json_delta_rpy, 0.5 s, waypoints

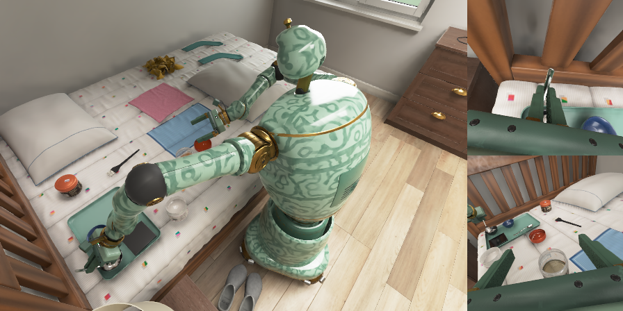R 502 213 211, 35 88 -32, 93 -37 0, 110. L 291 793 109, 2 76 -65, 100 -3 -1, 7. Base. Camera -158 587 923, 48 -44 -76, -65 -76 2

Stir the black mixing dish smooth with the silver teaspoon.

{"right": {"position": {"x": 0.2, "y": 0.1, "z": -0.1}}, "left": {"position": {"x": 37.5, "y": -2.0, "z": 5.2}, "rotation": {"roll": 5.6, "pitch": -0.6, "yaw": 0.1}, "grip": 0.00}}
